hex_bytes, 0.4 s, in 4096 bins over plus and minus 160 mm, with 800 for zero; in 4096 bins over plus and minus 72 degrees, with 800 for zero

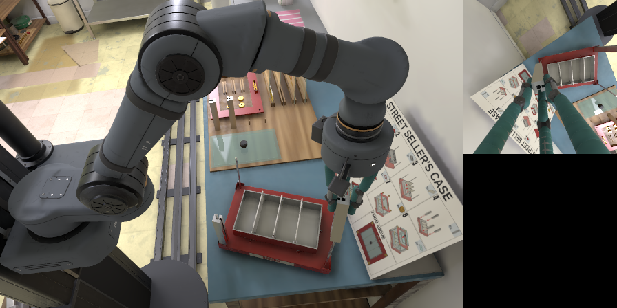R 165 540 295, 4 100 -8, -97 2 -25, 26. Base. Camera 875, -8 77 63, 99 10 0

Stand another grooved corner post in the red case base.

80180784F7FF7FF807FF5800800800
